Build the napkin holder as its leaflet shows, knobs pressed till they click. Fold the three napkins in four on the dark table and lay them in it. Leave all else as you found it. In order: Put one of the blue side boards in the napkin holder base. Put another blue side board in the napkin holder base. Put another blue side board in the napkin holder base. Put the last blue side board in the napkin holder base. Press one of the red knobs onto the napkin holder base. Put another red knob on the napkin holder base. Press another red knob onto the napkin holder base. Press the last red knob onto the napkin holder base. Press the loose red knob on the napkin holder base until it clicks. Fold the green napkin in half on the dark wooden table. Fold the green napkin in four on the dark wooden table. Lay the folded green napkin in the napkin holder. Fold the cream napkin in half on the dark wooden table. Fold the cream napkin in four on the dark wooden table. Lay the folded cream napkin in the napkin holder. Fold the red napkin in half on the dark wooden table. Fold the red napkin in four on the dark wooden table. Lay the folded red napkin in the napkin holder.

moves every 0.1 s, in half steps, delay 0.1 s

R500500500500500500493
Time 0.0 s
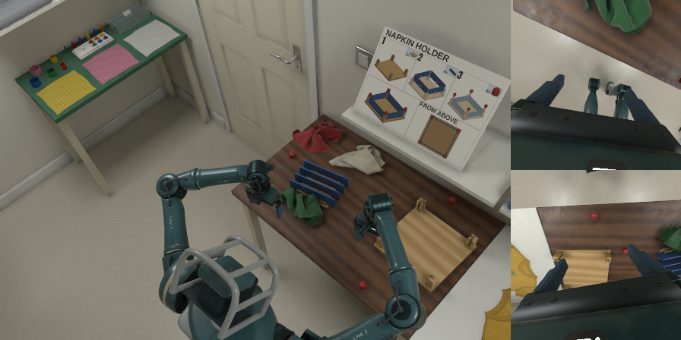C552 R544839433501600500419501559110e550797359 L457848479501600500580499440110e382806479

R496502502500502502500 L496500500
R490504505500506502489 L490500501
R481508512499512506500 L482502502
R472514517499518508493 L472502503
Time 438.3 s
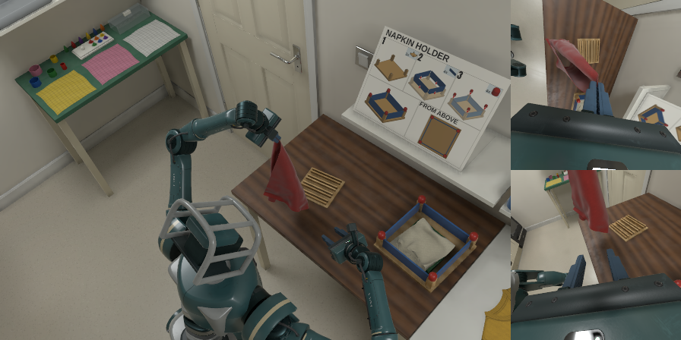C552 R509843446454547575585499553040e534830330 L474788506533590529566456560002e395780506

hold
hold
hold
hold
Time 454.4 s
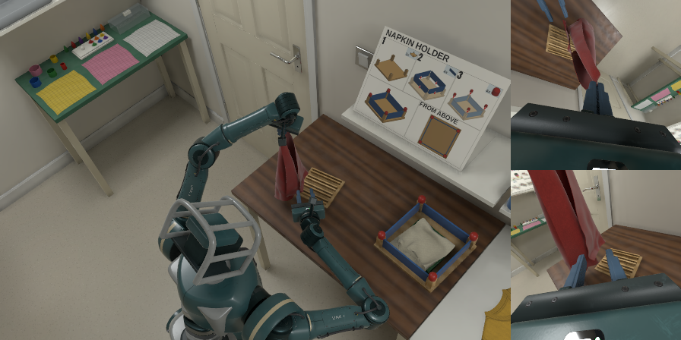C552 R491851497493522597600500507036e535857382 L478789512486593535410473533002e418769483

R498506522
R500506522
R498506520
R500504516
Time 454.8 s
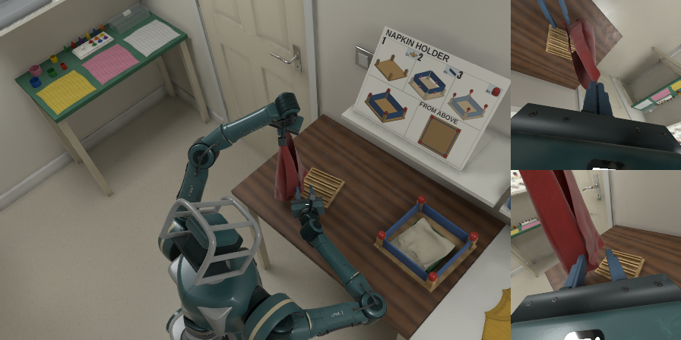C552 R491852502493522597600500507036e534858386 L478789512486593535410473533002e418769483

R499502512
hold
hold
R500500500
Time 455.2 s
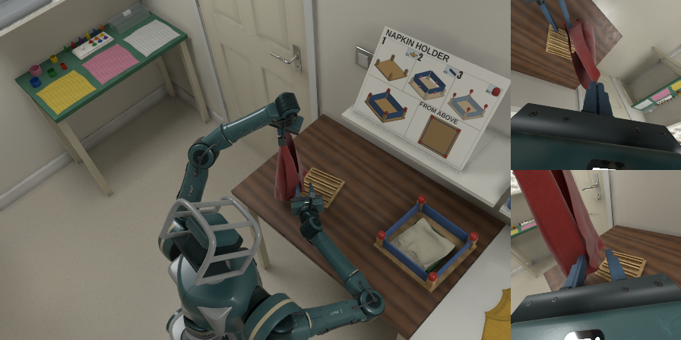C552 R490853505493522597600500507036e533858388 L478789512486593535410473533002e418769483

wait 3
R498500500500500500492
R498500500500500500483
R496500500
R496500502500500500483
R496498502e502492504
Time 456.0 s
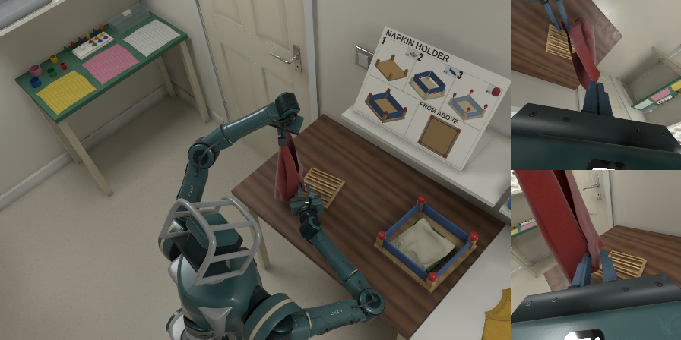C552 R490853505493522597600500507015e533859389 L478789512486593535410473533002e418769483

R496498502500500500490
hold
R496500500
hold
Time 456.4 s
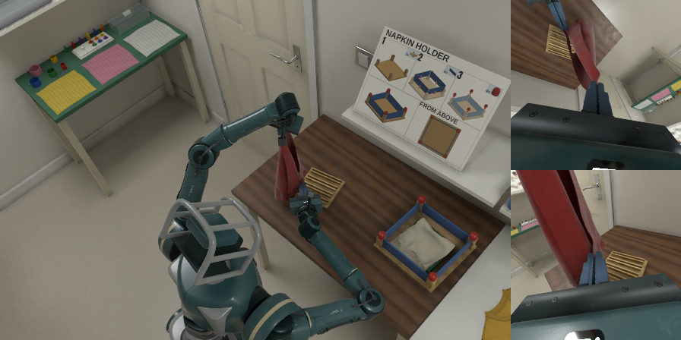C552 R489853505493522597600500507002e533858389 L478789512486593535410473533002e418769482

R498500500
hold
hold
hold
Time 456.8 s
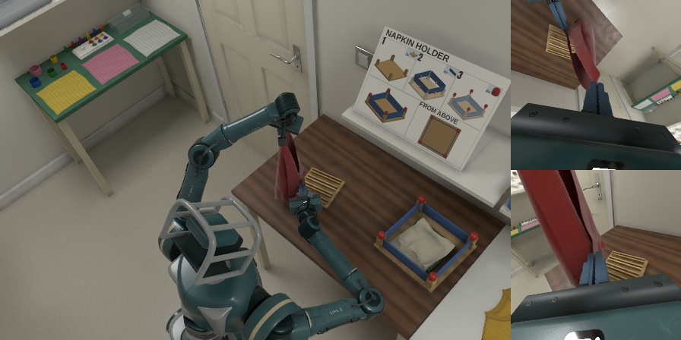C552 R489853505493522597600500507002e533858390 L478789512486593535410473533002e418769482

hold
hold
hold
hold
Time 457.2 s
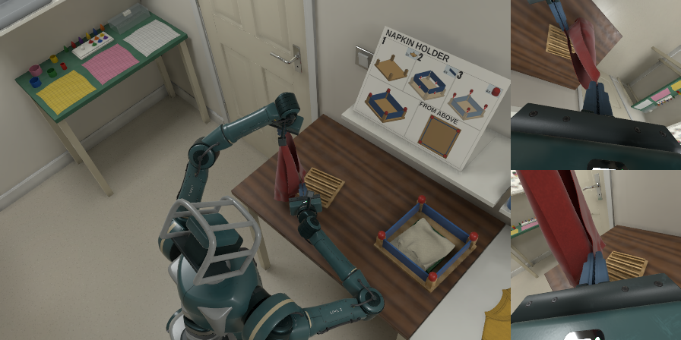C552 R489853505493522597600500507002e533858390 L478789512486593535410473533002e418769482

hold
R500498498498498500500 L500500500500502500500
R501496492 L500500498500504500500
R502492484496496498500 L500500496500508500500
R502492478492494497500 L498500496500512502500
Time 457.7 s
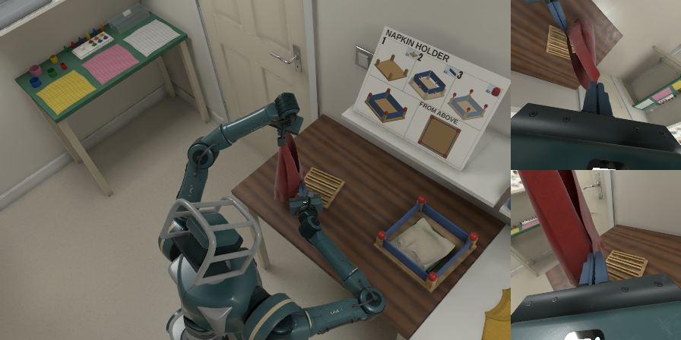C552 R489852504492523597600500508002e534857389 L478789512486593535410473535002e418769483

R503490474490492497500 L497500494498514502500
R505488467488490497500 L497500494498518502500
R506482459486486497500 L495500492498522504500
R506480455483486496500 L495498490500524504500
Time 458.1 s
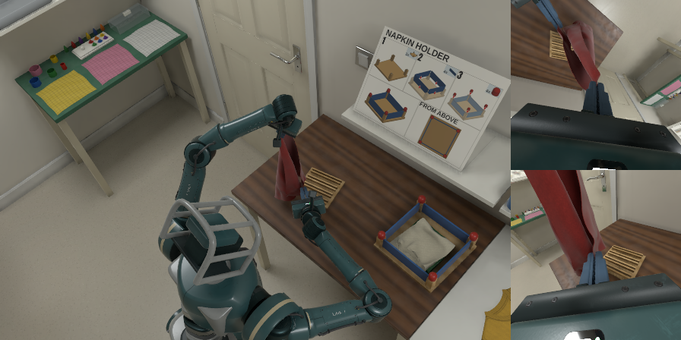C552 R490850497486531594599498515002e537849384 L477789511489593536416472546002e416768483

R505482451481486496500e518428458 L495500490500526504500
R507480449481484496500 L495500492498526504500
R507480449480484496500 L495500490498526504500
R507482449480484496500 L495500490498526504500
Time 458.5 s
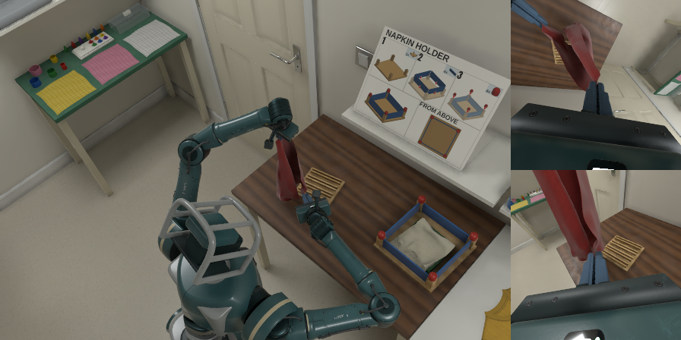C552 R491846487478544587596497526002e541835375 L476789509493592537427470561002e411766485

R507480447481484496500 L495500490498528504500
R507478447481484496500 L495500490498528502500
R507480449481484494500 L493502489498528504500
R507480451481486494500 L491504487496528504500
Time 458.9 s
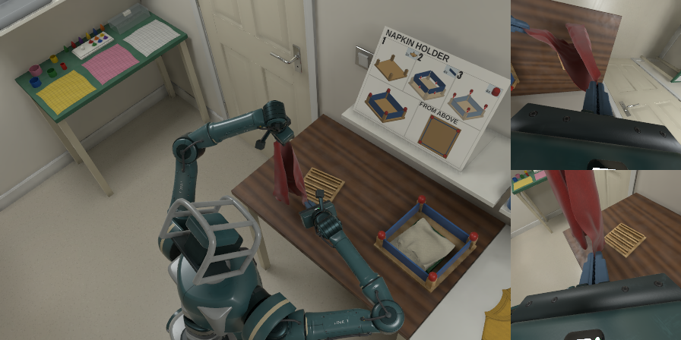C552 R493842475470556577593498537002e542827367 L475789507499593538442469575002e407766487

R509478453479486494500 L490506485496530504500
R509476453479486492500 L488508483496530504500
R510478455481486492500 L488510481496530504500
R512476457481488490500 L486512479495532507500
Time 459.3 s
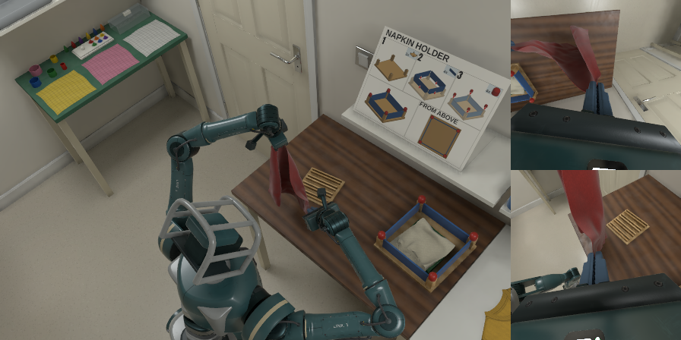C552 R495837465467568565589499547002e541822363 L473790503504593536461468587002e402767490

R512476459479488488500 L484514478495534507500e473504511
R512474459479488488500e494466499 L482516478495534507500
R512474459481488488500 L480516476494534505500
R512474461481490488500 L482516476492534505500
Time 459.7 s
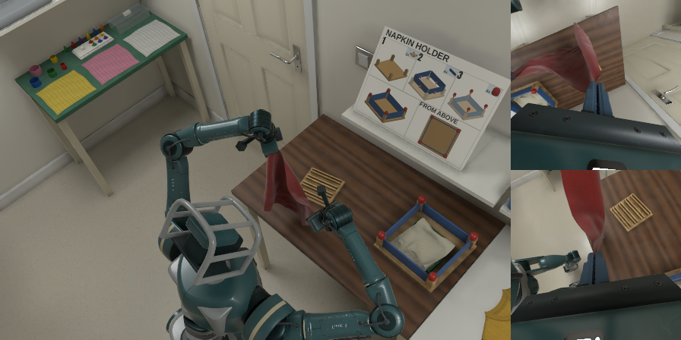C552 R498831456468580551584499554002e540817362 L469793499508595531485470594002e396768492

R510476463481490488500 L482518476493534507500
R508478463481490488500 L482520476493534509500
R506478461481492486500 L481522474493534507500
R504478463481492486500 L481524474493534507500
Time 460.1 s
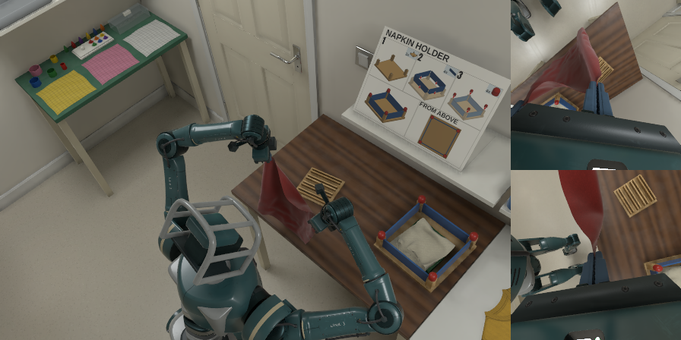C552 R500826447473589537580499560002e539811363 L465797493510596524511475596002e391770497

R503480466482494484500 L479526474493534507500
R501482466482494484500 L479528474493532509500
R498480464482496484500 L479530472493532509500
R495480466484496483500 L479530472493534509500e487514513
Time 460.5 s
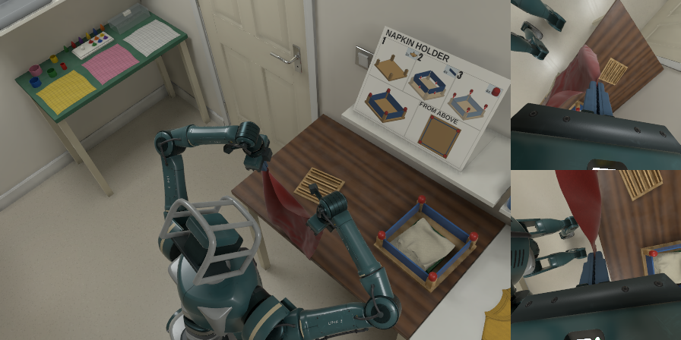C552 R500822440483596524577498564002e537805364 L460803488510598517536481591002e388774501

R495482468484496483500 L479530474491534509500e487514513
R495484468484496485500e484462500 L479530474491532507500
R495484472486498485500e481460494 L482528476493530507500
R495484474488498485500e481464494 L482526478493526507500
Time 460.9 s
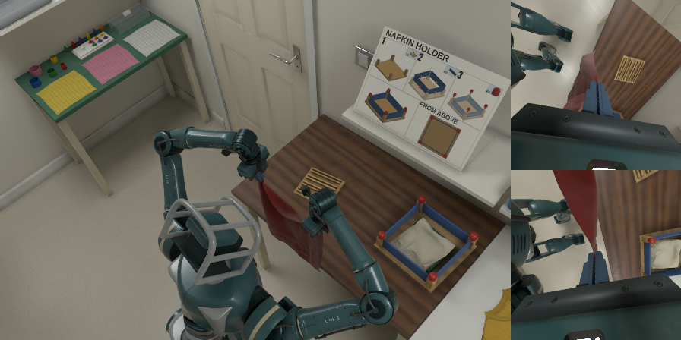C552 R500819434492599514575497566002e534798365 L457809483508599510556487582002e386777504

R496486476489498489500e483472496 L486522481495522507500
R498490482491498491500e485476495 L488516485494518505500
R499492486493498493500e487480495 L491512489496514504500
R497494490496498496500e489482495 L493508493498510502500
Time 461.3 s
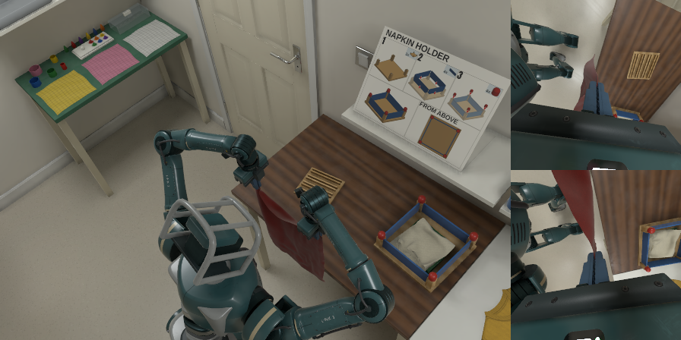C552 R499816429501600506574495567002e531792364 L453814479505600505570493571002e385780507

R499496494498498498500e491484493 L497506494498506502500
R500500498e493488493
hold
R500500500 L498500500
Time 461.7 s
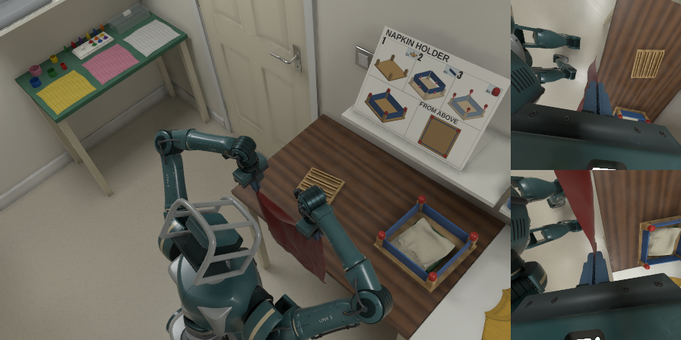C552 R499815427504600504573495568002e529788363 L452815477504600503573495568002e385780507

hold
hold
hold
hold
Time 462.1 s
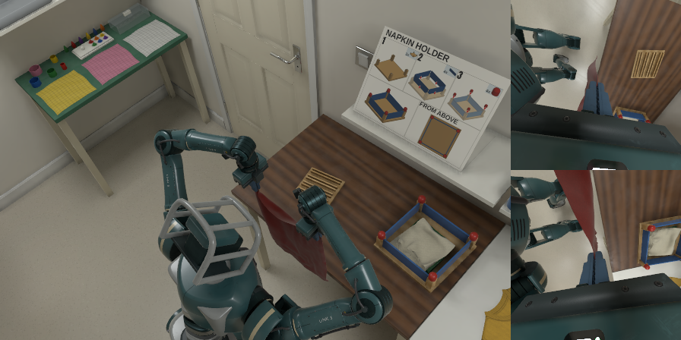C552 R499815427503600504573495568002e529788362 L452815477504600503573495568002e385780507

hold
hold
hold
hold
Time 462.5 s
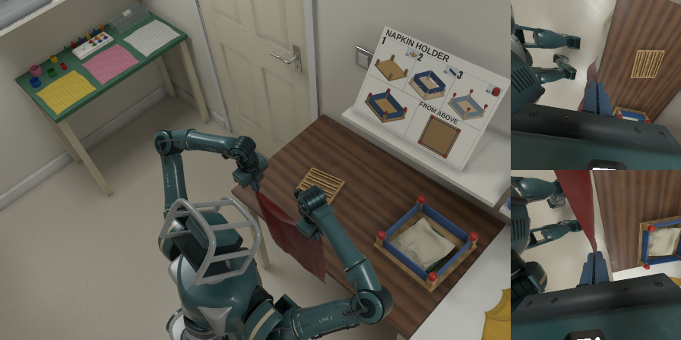C552 R499815427503600504573495568002e529788362 L452815477504600503573495568002e385780507

hold
hold
hold
hold
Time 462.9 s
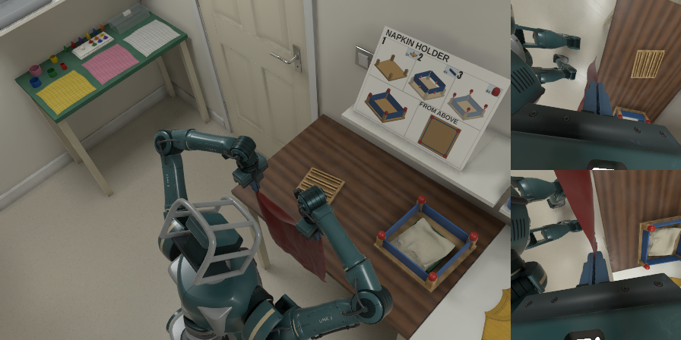C552 R499815427503600504573495568002e529788362 L452815477504600503573495568002e385780507

hold
hold
hold
hold
hold
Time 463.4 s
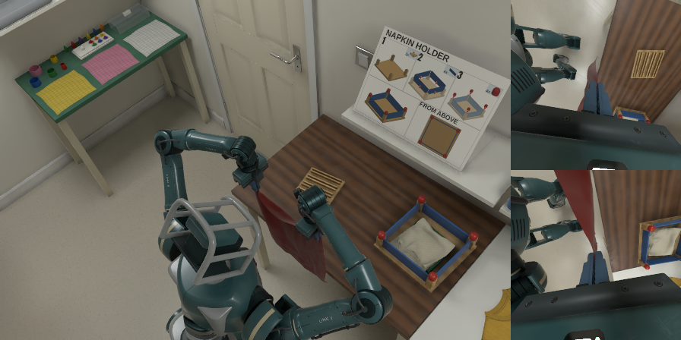C552 R499815427503600504573495568002e529788362 L452815477504600503573495568002e385780507

hold
R500504498 L500504500
R500510496e495494490 L498510498500500498500
R499516494e494494484 L498516498498500496500
R499522492e496498484 L496520496495500494500
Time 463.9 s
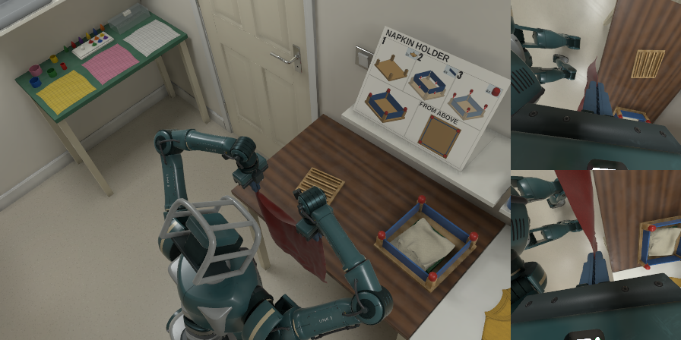C552 R499816427504600504573495568002e529788361 L452816477504600503573495568002e385780508

R501532490e502508484 L494528497493502495500
R501538488500500500500 L493534495493502495500
R501542486 L493538495493500495500
R503544486 L491540495493500493500
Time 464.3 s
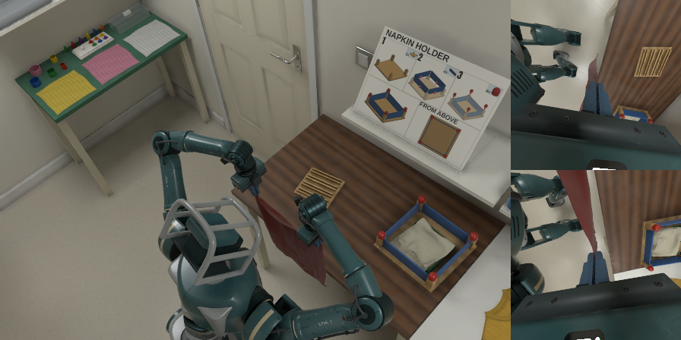C552 R499822425504600504573495568002e529789358 L451822477508600499574495567002e381784510

R501544486498500500500 L492542497493500495500
R499544490 L494542497494500497500
R501544494498500500500 L498544498496500498500
R501546494 L498544498496500498500
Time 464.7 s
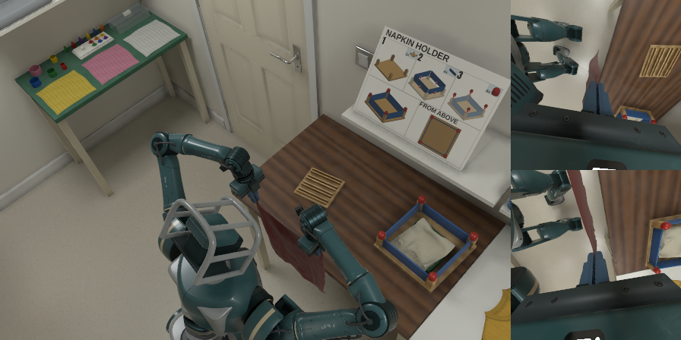C552 R499832422504600503574495568002e531794355 L450831476512599494573495568002e378790514

R500546496498500502500 L498544498496500500500e495514509
R500546498 L498546498e499510506
R500546500498500502500 L498546500498502502500
R500546500496500502500e506512501 L500546500
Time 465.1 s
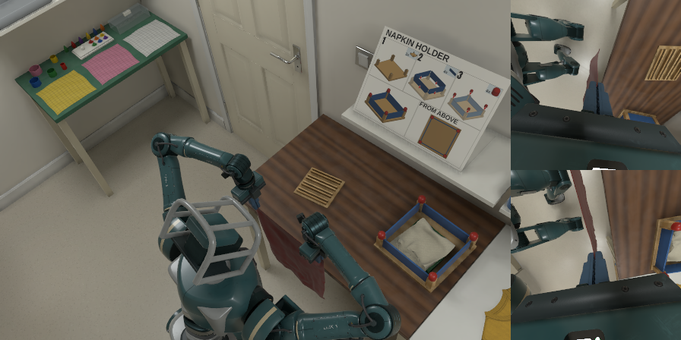C552 R499841421502600502574497568002e534798354 L449839475512599492573496568002e377793516

R502544502 L502544502498500502500
R504540504 L502540504498500502500
R509536507500500502500 L507536507498500502500
R513532511498500502500e511524509 L511532513
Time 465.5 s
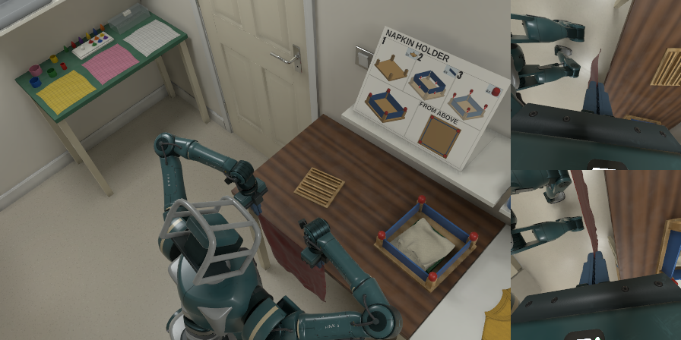C552 R499851422501600500574499568002e535801355 L450850476510599490574499567002e379797518

R518528514 L518528516
R520524516 L520524518
R520518516 L518518518
R518516516 L516514517
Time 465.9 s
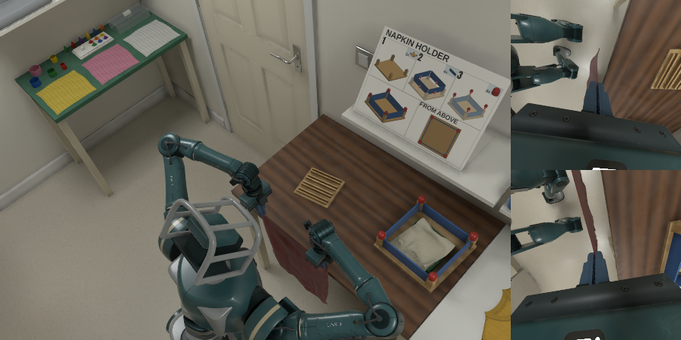C552 R503858425500600500574500568002e537805357 L453856479510599490574499567002e381799520

R515512513 L514512515
R513508509 L511510511
R507504505
R502502502 L502502502
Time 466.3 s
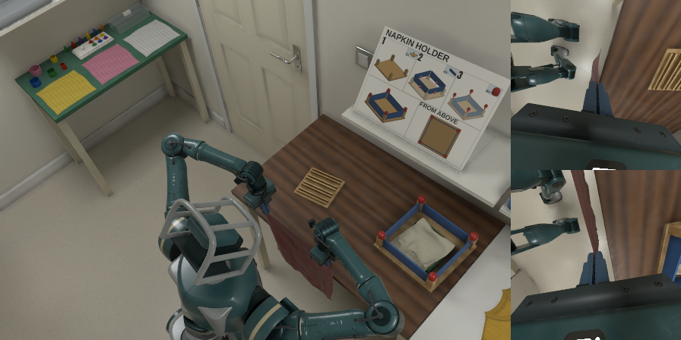C552 R506860427500600500574500568002e538807359 L456859482510599490574499567002e383801520

R502500500
R502500500 L500500502
hold
hold
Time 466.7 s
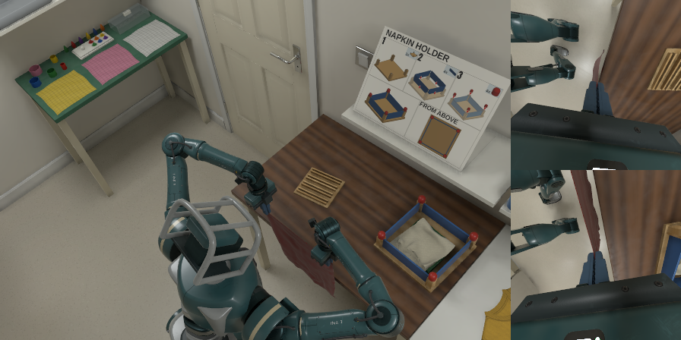C552 R506860428500600500574500568002e538807359 L457859482510599490574499568002e384801520

hold
hold
hold
hold
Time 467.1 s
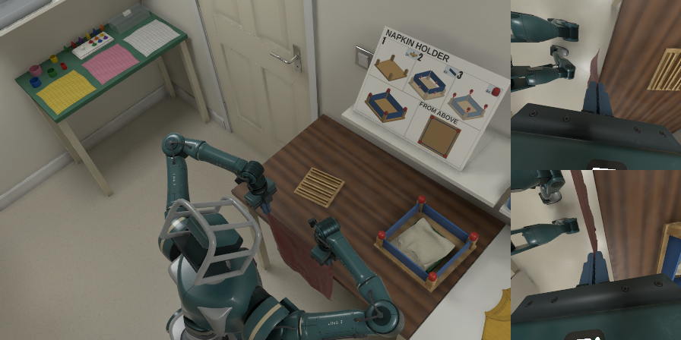C552 R506860428500600500574500568002e538807359 L457859482510599490574499568002e383801520

hold
hold
hold
hold
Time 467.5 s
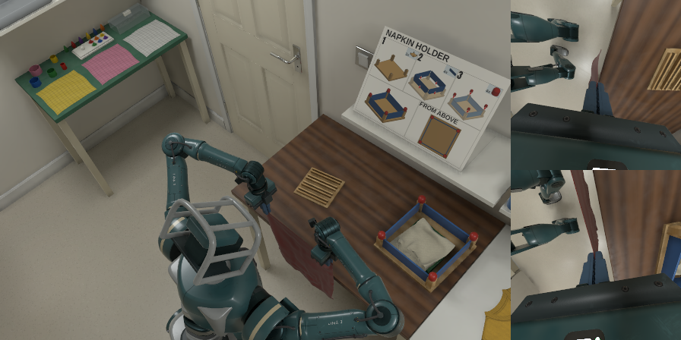C552 R506860428500600500574500568002e538807359 L457859482510599490574499568002e383801520

hold
hold
R502502502 L502502502
R507504505 L507504505e506494497
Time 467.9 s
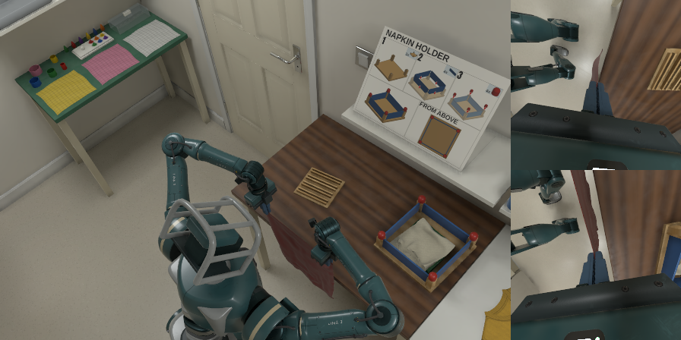C552 R506860428500600500574500568002e538807359 L457859482510599490574499568002e383801520

R511506511 L511506511500500502500
R516508515 L516506515
R522510520 L520510520
R524512524 L522514524
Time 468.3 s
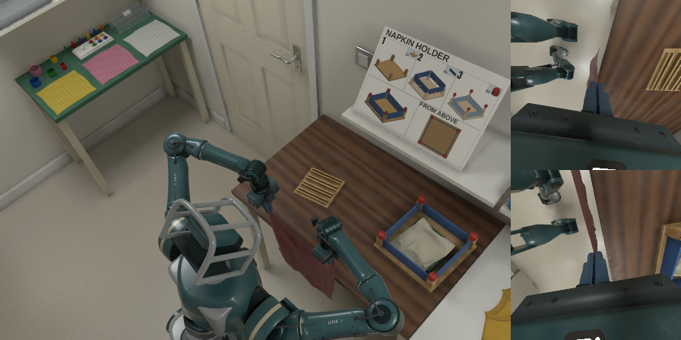C552 R508862430500600500574500568002e538808361 L459860484509599490574500568002e385801520

R527514525 L525516526
R529514525 L527514527
R531516527 L529514527
R531516527 L529514529
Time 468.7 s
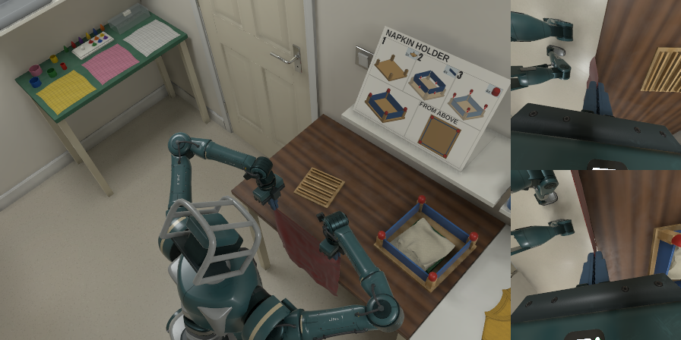C552 R514864435500600500574500568002e539809364 L464863489509599490574500568002e389803521

R531514527 L529516529500500502500
R531514527e500500520 L529516529
R531516529 L531516529
R533516529 L531514529
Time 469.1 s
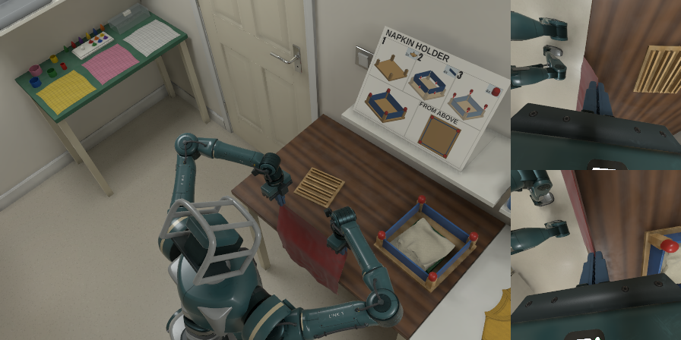C552 R520868442500600500574501568002e539811368 L471867496508599489574501568002e394805522

R533516529 L531516531502500500500
R533514527 L531516531e528502495
R533514527 L531516529
R533516527 L531514529
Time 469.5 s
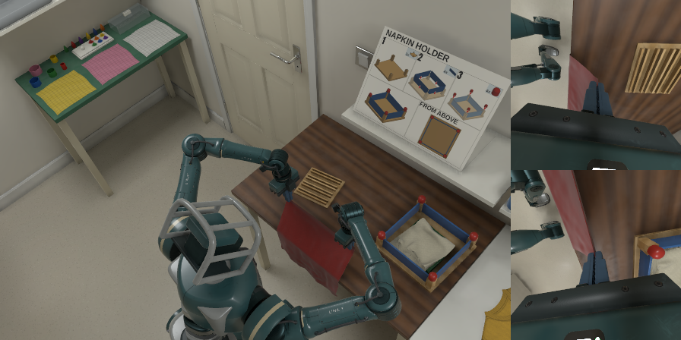C552 R526870447500600500574500568002e539813373 L477869501509599490574501568002e400806521

R533514527 L529514529
R531514527 L529512529
R531512525 L529510529
R531510525 L527510527
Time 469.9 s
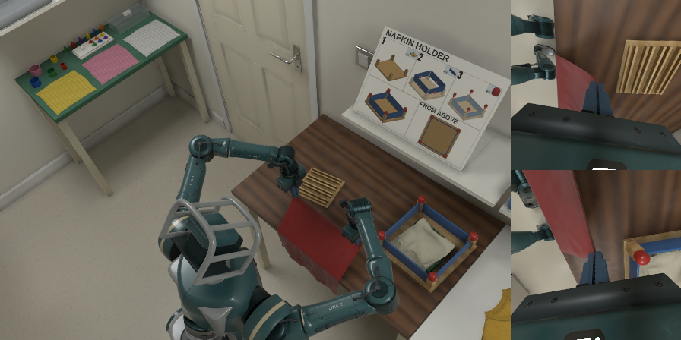C552 R534874454500600500574500568002e539815379 L484873508509599489574501568002e406808521

R528508523 L527510527
R528508523 L527508525
R528508523500500498500 L525508526
R528508523 L525508526
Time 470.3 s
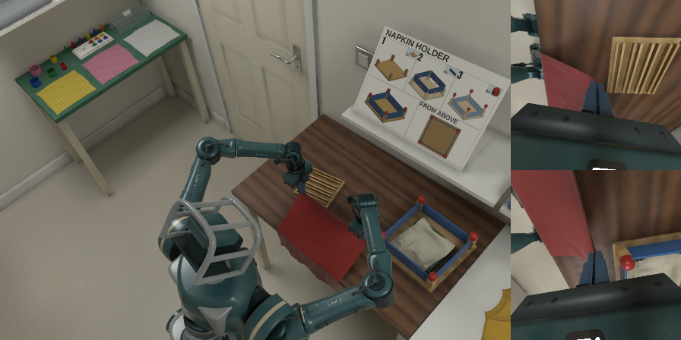C552 R540876460500600500574500568002e538817384 L491875513509599489574501568002e411811520

R528508521 L525508526
R528508521 L527508525
R528508523 L527508525502500500500
R528508523502500498500 L525508526
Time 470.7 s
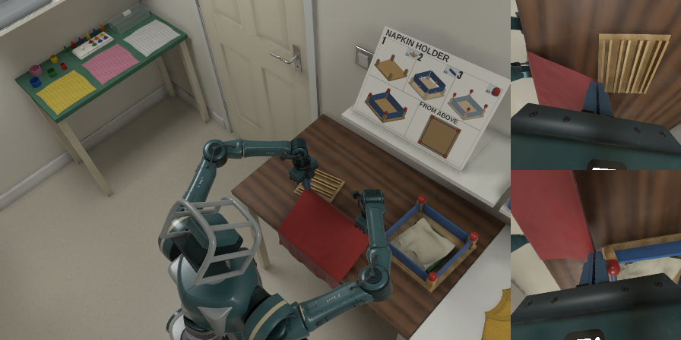C552 R546878465500600500574500568002e537819390 L496877519509599489574501568002e417814518

R528508523502500496500 L525508526504500498500
R528508523503500494500 L525508526506500495500
R526508522505500493500 L525508526507500493500
R526508522507500491500 L525508526507500493500
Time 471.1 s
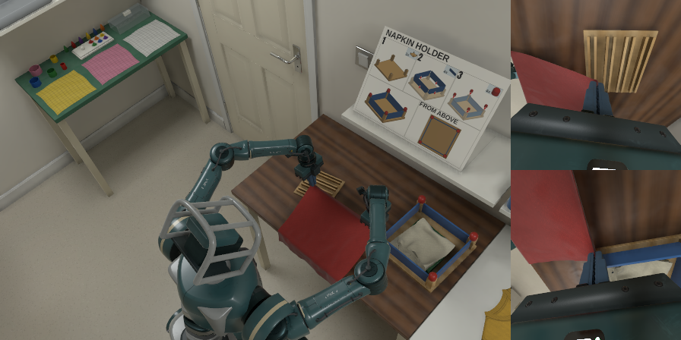C552 R551880470502600501574498568002e535821396 L502879524511599491574498567002e422817517

R528508521509500489500 L525508526509500491500
R528510521509500489500 L524508524509500489500
R528508521509500489500 L524510524511500489500
R528508523509500489500 L525510526511500491500
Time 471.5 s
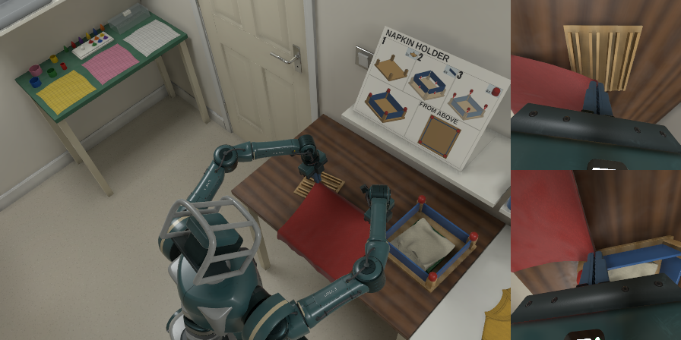C552 R557882475508599507573489567002e534823398 L507881529517599496574490567002e425819516

R526510522509500489500 L523510526511500491500
R526510522509500489500 L523508526509500489500
R526508522509500489500 L524508524509500489500
R526508522509500489500 L524508524509498491500
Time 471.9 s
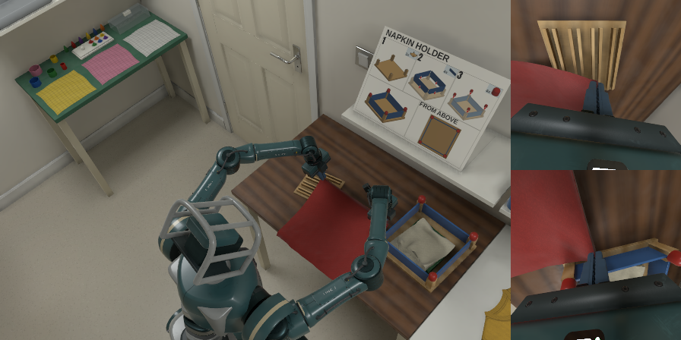C552 R562884480515598514572480567002e533824400 L512883534524597503573480566002e427821515

R524508518507502491500 L520508520509500491500
R519506514507500491500 L516504517507500493500
R513502511505500493500 L509502513506500495500
R511502505504500496500 L507502509504500496500
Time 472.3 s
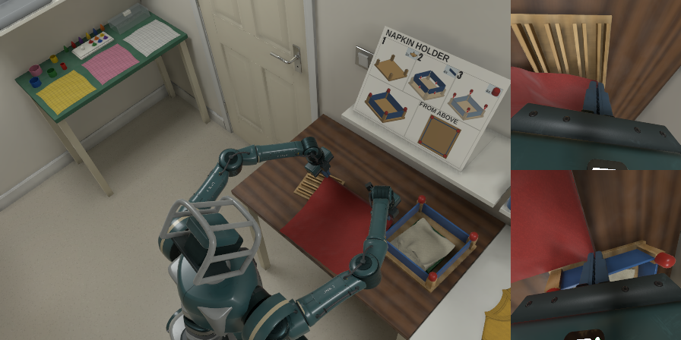C552 R567885484521596519570471565002e532826402 L517884538530595509571472565002e429823514

hold
hold
R502498500
hold
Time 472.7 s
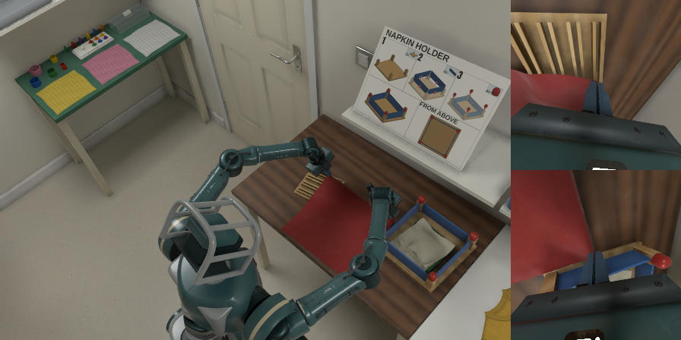C552 R568886485523595521570469565002e532826402 L518885539532594510571470564002e429823514

hold
hold
R500496496 L498496498e498486498
R495494492 L494494497e492482501
R493490489 L489490491e484484506
